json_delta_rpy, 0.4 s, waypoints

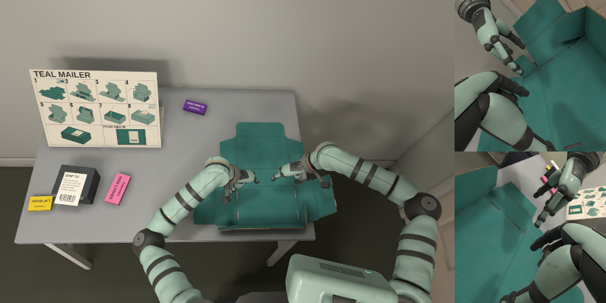R 556 -51 886, 0 1 -100, 8 100 1, 48, tips 13 -2 104, 12 81 104, 5 36 62. L 535 89 881, 2 -5 -100, -34 94 -6, 60, tips 13 11 103, 13 -87 105, 5 -37 63. Base. Camera 79 243 1974, 47 -8 -88, -3 -100 7

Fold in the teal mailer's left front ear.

{"right": {"position": {"x": 0.3, "y": 6.6, "z": -32.4}, "rotation": {"roll": 0.0, "pitch": 0.1, "yaw": 0.1}, "thumb": {"thumb_x": -0.1, "thumb_y": -0.1, "thumb_z": 0.0}, "index": {"index_x": -0.2, "index_y": 0.1, "index_z": 0.1}, "middle": {"middle_x": 0.0, "middle_y": 0.1, "middle_z": 0.0}}, "left": {"position": {"x": -25.9, "y": 11.1, "z": 11.4}, "rotation": {"roll": 1.1, "pitch": 1.0, "yaw": 6.9}, "grip": 0.56, "thumb": {"thumb_x": 0.0, "thumb_y": -12.1, "thumb_z": -3.3}, "index": {"index_x": -0.6, "index_y": 10.0, "index_z": -5.4}, "middle": {"middle_x": 0.5, "middle_y": -0.2, "middle_z": -0.2}}}
